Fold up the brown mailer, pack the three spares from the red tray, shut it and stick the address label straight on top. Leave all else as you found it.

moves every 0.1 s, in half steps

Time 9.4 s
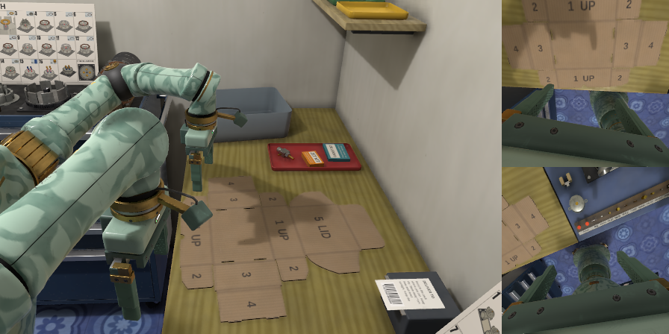C530 R467605359500600501487501401110e439561293 L477625458500600500488500401110e422586503

R498498499 L498498499
R498496499 L498496499
R497486501e493486501 L498486499e498492499
R496476500e487472503 L497474501e498482499
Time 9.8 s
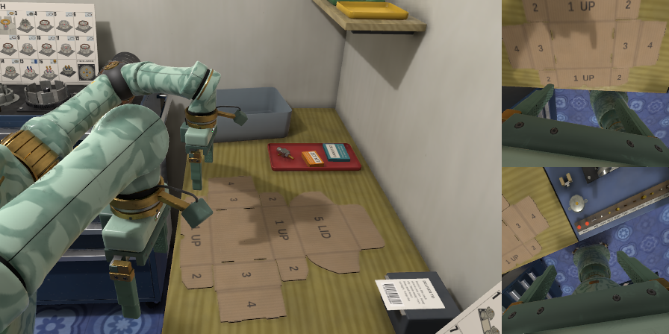C530 R467603359500600501487501401110e438560293 L477623458500600500488500401110e422585502

R496464500e484458505 L496464500e496470498
R496456500e481452506 L496456500501500498500e495460497
R497448501501500498500e480448508 L498448499e495454496
R498444499e480446510 L498442499e495452496
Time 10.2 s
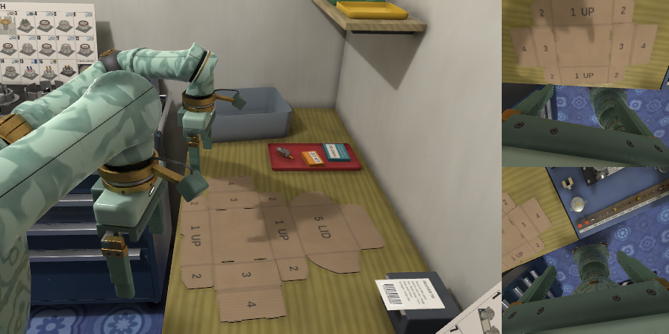C530 R466595359501600501487501401110e434551295 L476615459501600500488500401110e421577502

R498448499e482450509 L498448499e495452496
R498456499e485454508 L500456500e495454497
R500458500e487456509 L500458500e495454497
R500456500e487454509 L500456500e495454497
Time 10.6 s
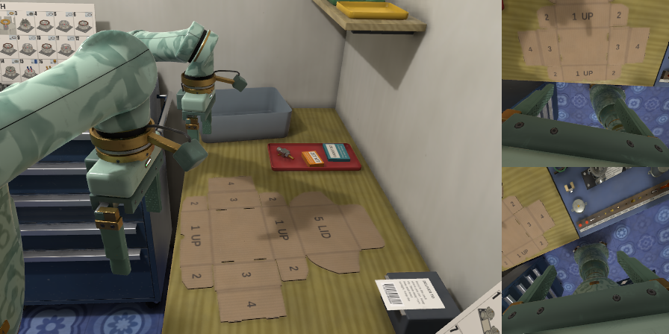C530 R466584359501600501487501401110e431540296 L476603459501600500488500401110e420567501

R498454499e487454509 L498454499e495454497
R498454499e487454509 L498454499e495454497
R498458499e489456508 L498456499e495456497
R500456500e487454509 L500454500e495454496
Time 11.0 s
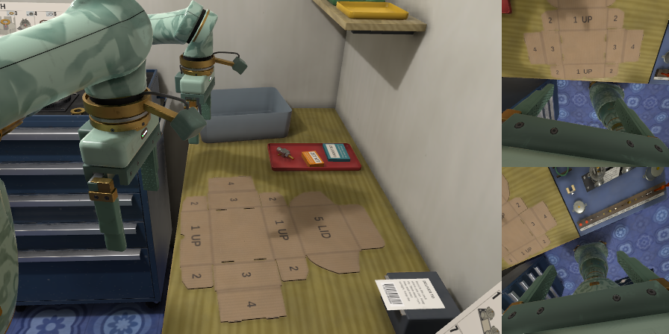C530 R466575359501600501487501401110e428531298 L476594458501600500488500401110e419557500

R500456500e488456510 L500456500e495456496
R500460500e491460509 L500460500e495460496
R498462499e492462507 L500462500e497460496
R500462500e492462507 L500462500e497460496
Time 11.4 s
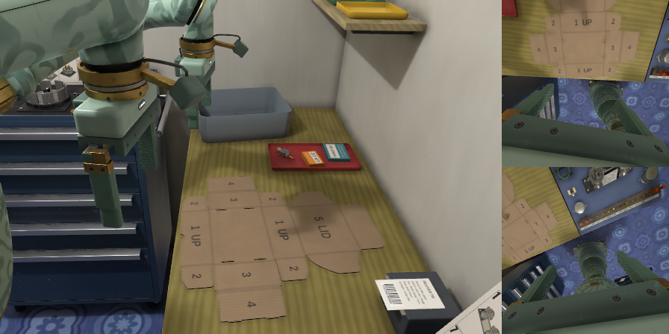C530 R466566359501600501487501401110e426522300 L477586459501600500488500401110e418548499

R500462500e492462507 L498462499e497460496
R498464499e492462507 L498464499e497462496
R498466499e493464505 L500466500e497464496
R501464498499500502500e495464506 L500464500e499464497
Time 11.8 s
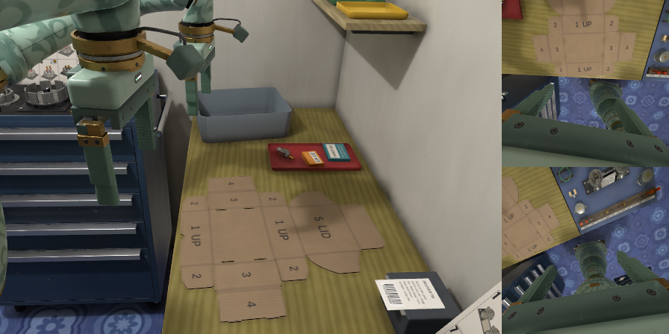C530 R466559359501600501487501401110e424514301 L477578459501600500488500401110e418540498

R501460498e494460508 L500460500e499460497
R500464500e495460506 L500464500e499460497
R500474500e496466503 L500472500e499466497
R500484500e499480502 L501482498e501480498
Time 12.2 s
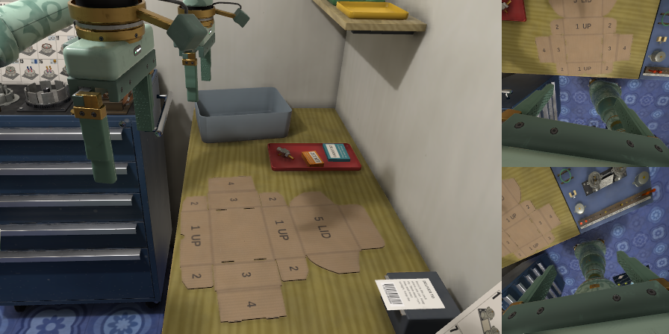C530 R467553359500600501487501401110e423506302 L477572459501600500488500401110e418532498

R500494500e499492502 L501494498499500502500
hold
R500498500
hold
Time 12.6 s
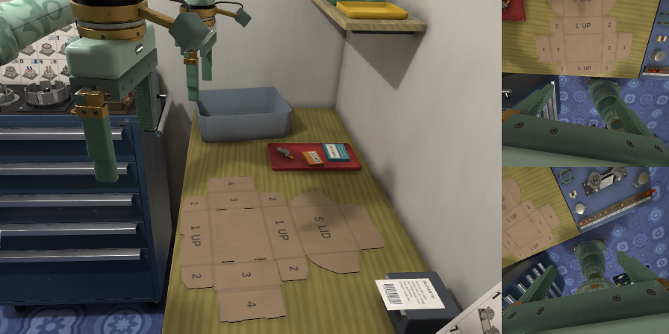C530 R467552359500600501487501401110e423506302 L477572458500600500488500401110e418532497

hold
B500501501
B503507503
B507518507
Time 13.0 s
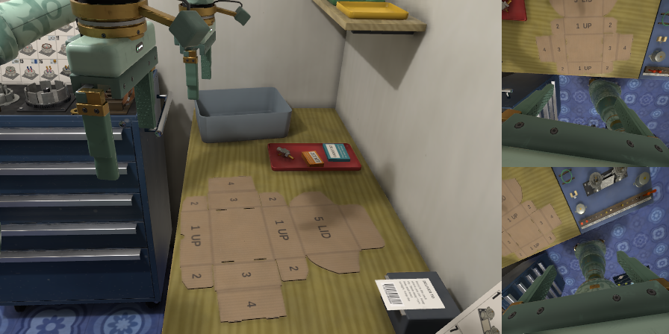C530 R467552360500600501487501401110e424506303 L477571459500600500489500401110e418532498

B511530513
B514540518
B517548521
B520556524
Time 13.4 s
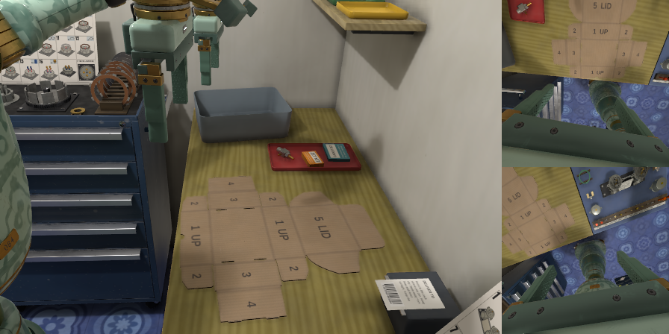C530 R477552384500600501493501400110e434506321 L481572484500600500494500400110e419532516

B522561526
B523564528
B522564528
B522563527
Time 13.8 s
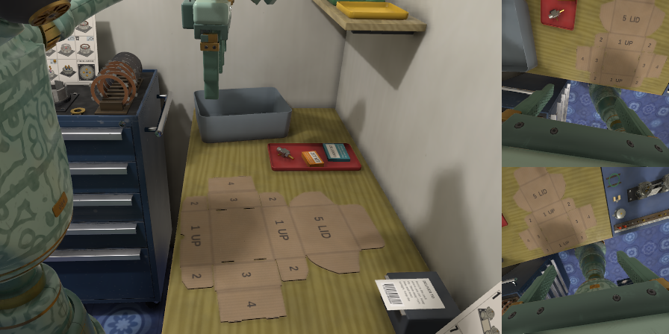C530 R488552420500600501501501400110e450506353 L484572519500600500502500400110e420532546

B521559525
B519553523
B516545520
B513536516
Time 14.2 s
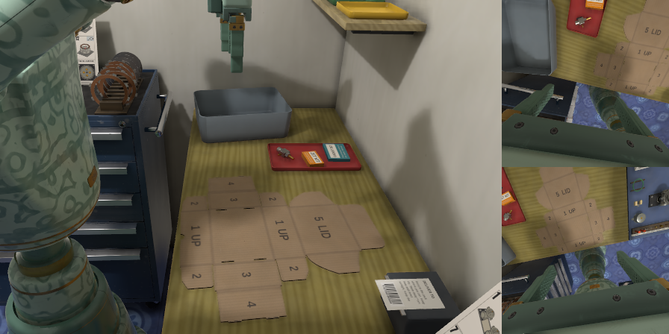C530 R495552446500600500507500400110e462506381 L485572545500600500508500400110e419532571

B509525511
L496496494 B505514506
hold
hold
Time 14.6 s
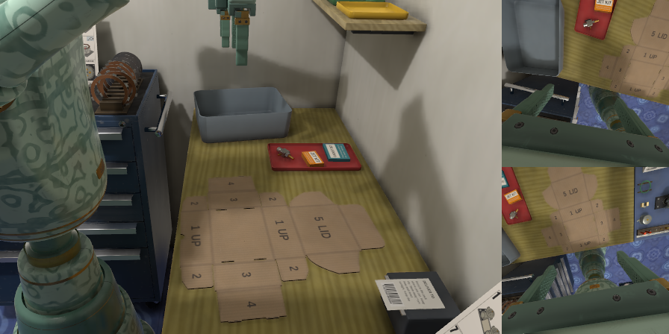C530 R496552456500600500509500400110e465506390 L484572555500600500510500401110e418532580

hold
hold
hold
hold
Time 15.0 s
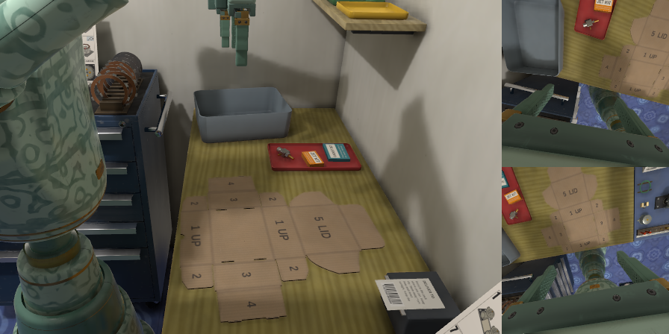C530 R496552455500600501509501400110e465506390 L484572554500600500510500401110e418532579

hold
hold
hold
R497504505502502501500
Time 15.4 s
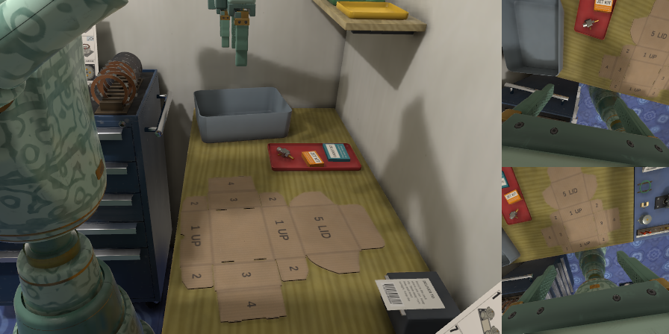C530 R496552455500600501509501400110e465506390 L484572554500600500510500401110e418532579

R495510511507504504500
R491518518512504508500e507512495
R489524526517508511500e509514495
R485528535520512514500e512518495
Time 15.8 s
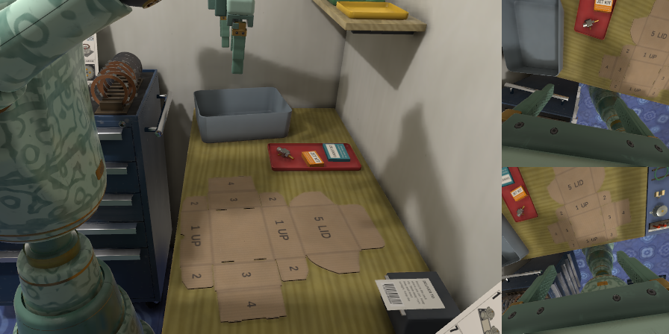C530 R495556460495599510504510401110e467508389 L484572554500600500510500401110e418532579

R481532544526516519500e516526490
R476534553531522524500e517530488
R472534557534528530500e520540486
R468528565537536538500e521544484
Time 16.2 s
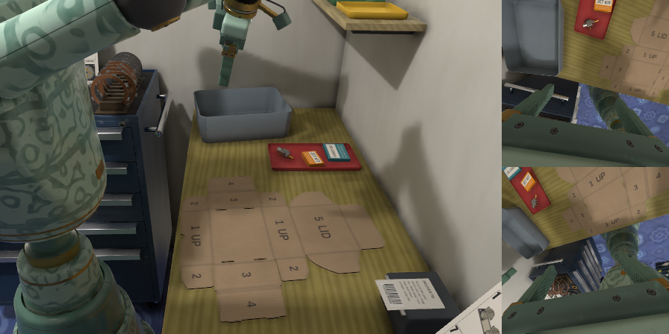C530 R490563471480592534483531406110e470514387 L484572554500600500510500401110e418532579

R467522571540542546500e521548484
R469512576541550553500e520552481
R476504575539558561500e520558478
R489494573538564572500e517560475
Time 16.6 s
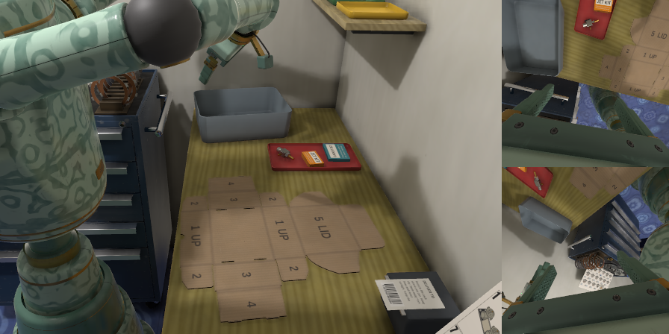C530 R485566487468567567437538432110e474524384 L484572554500600500510500401110e418532579

R506490565536570580500e516566477
R524492556530574588500e513566478
R541498543526578597500e511572474
R560512527523582603500e507570472
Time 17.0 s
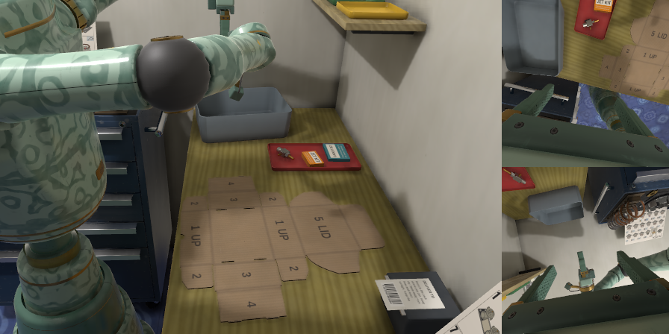C530 R492565498481530593402492482110e477538380 L484572554500600500510500401110e418532579

R575532510519584607500
R582554491513582609500
R582582473508582611500
R575606457504580609500
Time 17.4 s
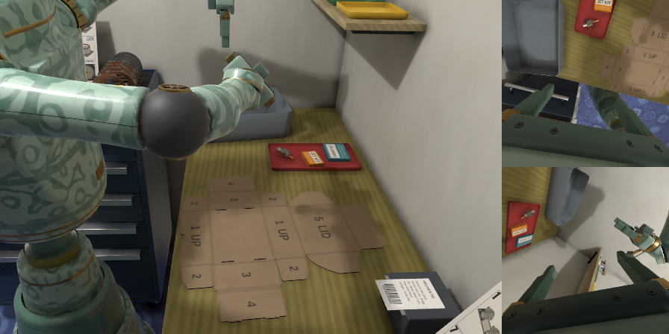C530 R507576496515519597432431524110e477551375 L484572554500600500510500401110e418532579

R560630442500580605500
R539644430495578600500
R515650420492574594500
R490650415488570588500
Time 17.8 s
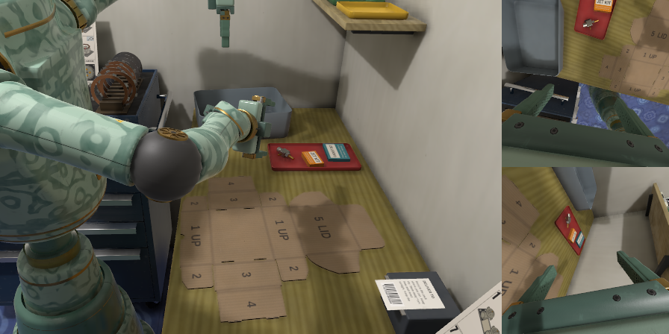C530 R515608480545546577523411540110e475564370 L484572554500600500510500401110e418532579

R473644411484566579500
R458632413481560571500
R447616418479552561500
R440600424478546554500e484532488
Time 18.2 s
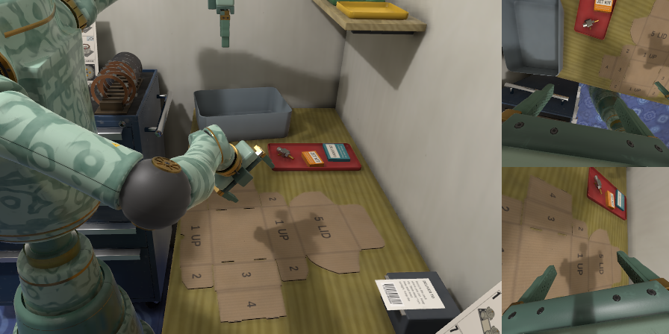C530 R507632464543573554571436530110e471573366 L484572554500600500510500401110e418532579

R438582432480538546500e484530488
R442564440481532538500e487524489
R450550451484524528500e490518493
R462536464488518521500e494512495
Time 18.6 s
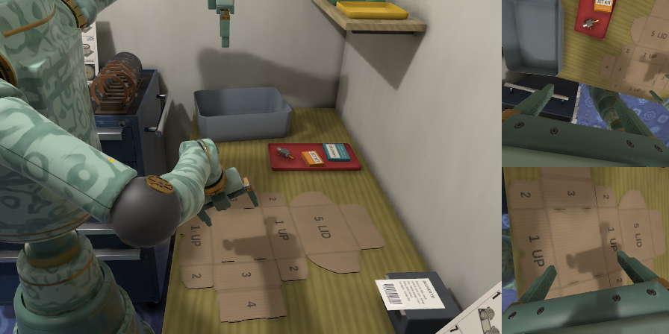C530 R494648451530589534592464515110e468579364 L484571554500600500510500401110e418532579

R472522475491512513500e495508497
R485510486494506508500e498504499
hold
hold
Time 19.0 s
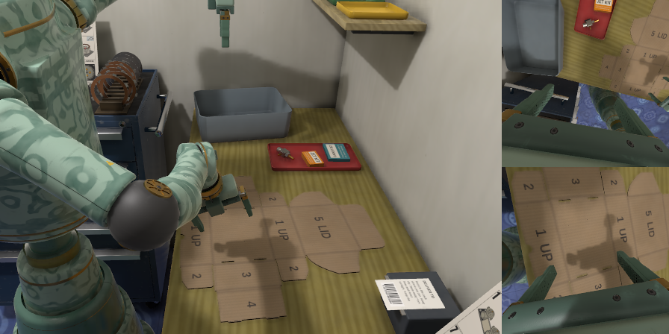C530 R491650448526592529594469512110e467580363 L484572554500600500510500401110e418532579

hold
hold
L501502498
L505514494502496501500
L516538486508492502500
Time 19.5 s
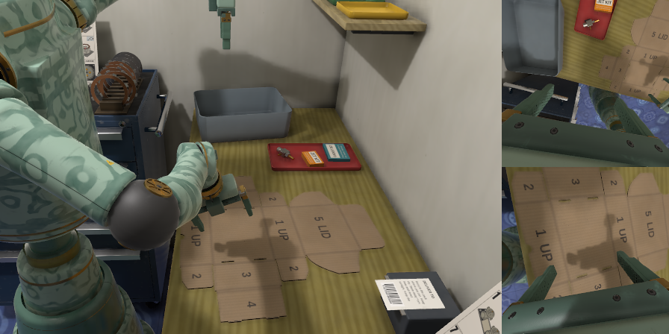C530 R491650448526592529594469512110e468580363 L485574553500600501512501401110e419532579

L529572472513488500500
L541606458517484497500
L544636442518484495500e566530470
Re500500500 L541658425516490490500e571540464
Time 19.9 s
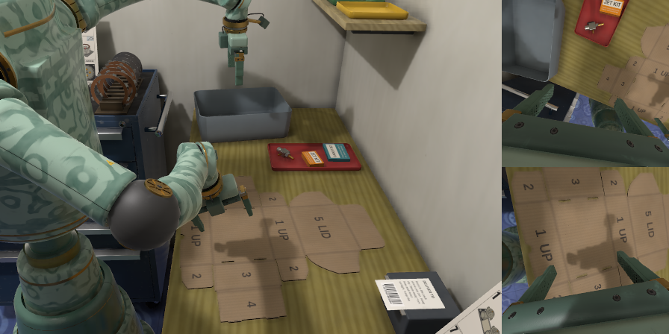C530 R491650448526592529594469512110e468580363 L494598544500599513523513403110e430537574

L530670408512498486500e569554460
L514674391503504481500e563566457
L496664377494510481500e556570454
L478646373486514484500e544572457
